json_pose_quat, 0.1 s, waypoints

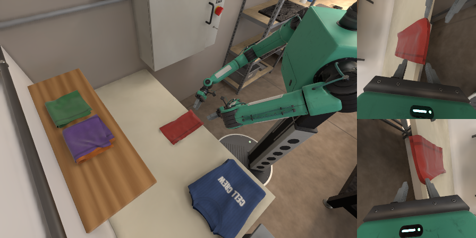R 536 -100 787, 29 80 -53, 36 42 83, 48. L 430 2 817, 80 37 -47, -31 -42 -85, 50. Base. Camera 569 742 1776, 6 -58 -81, -98 -18 5
{"right": {"position": [0.536, -0.100, 0.787], "rotation": [0.037, 0.237, 0.841, 0.484], "gripper": 0.048}, "left": {"position": [0.430, 0.002, 0.817], "rotation": [0.393, -0.775, 0.369, -0.328], "gripper": 0.050}, "base": [0.000, 0.000, 0.000]}

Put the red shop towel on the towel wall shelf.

{"right": {"rotation": [0.034, 0.237, 0.845, 0.478]}, "left": {"position": [0.435, -0.002, 0.780], "rotation": [0.460, -0.712, 0.389, -0.360]}, "base": [-0.001, 0.000, 0.000]}
